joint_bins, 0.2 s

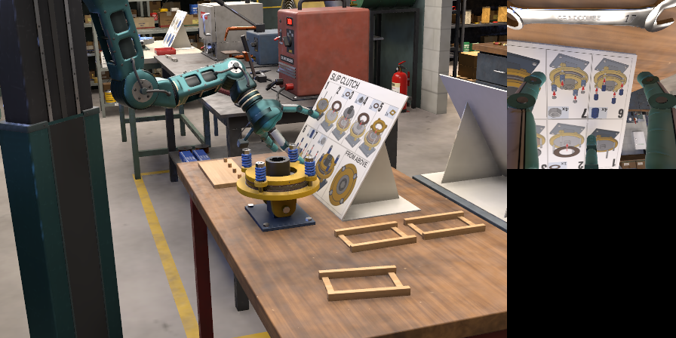R joints -65 5 93 -38 -82 -35, 357 380 104, 43 60 -67, -51 78 37, 148, tips 0 -85 153, 73 42 153, -73 42 153. Torso joints 824. Base. Camera 1095 -1079 529, -49 82 -29, 86 50 -4

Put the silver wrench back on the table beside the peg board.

134 131 140 155 110 155 255 128 128 128 128 128 128 128 128 128 128 128 128 128
